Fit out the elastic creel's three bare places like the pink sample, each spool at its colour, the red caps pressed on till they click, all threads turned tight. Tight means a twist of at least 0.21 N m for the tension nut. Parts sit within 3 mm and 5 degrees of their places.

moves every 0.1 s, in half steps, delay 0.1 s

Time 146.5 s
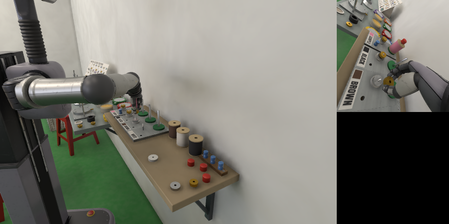C522 R459594489500600499502501600019t513523604i520554605m505555605r492536547e452540393

R496514504
hold
R498504500
hold
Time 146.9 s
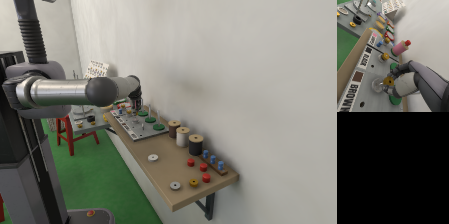C522 R459597490500600500500500600019t513523604i520554605m505555605r492536547e453541394

hold
hold
hold
R498498502e500522496
Re502548496
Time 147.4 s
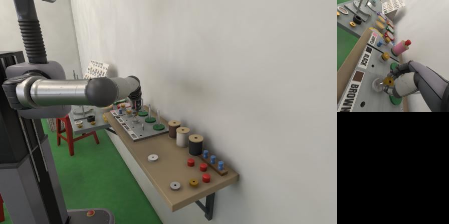C522 R459597490500600500501500600019t513523604i520554605m505555605r492536547e452541394

hold
hold
hold
hold
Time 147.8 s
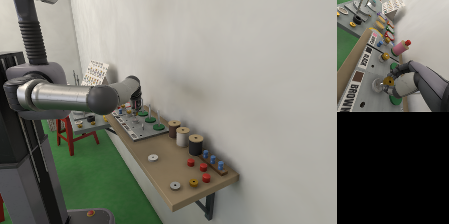C522 R459597490500600500501500600019t513523604i520554605m505555605r492536547e453547393

hold
R498500500502500498500
R496502498506500498500
R496506498
R498512500
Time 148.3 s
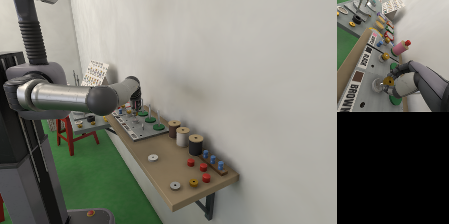C522 R459597489500600502501498600019t513523604i520554605m505555605r492536547e452547392

R498518502
R498522502
R498520500
R500514500500504500500
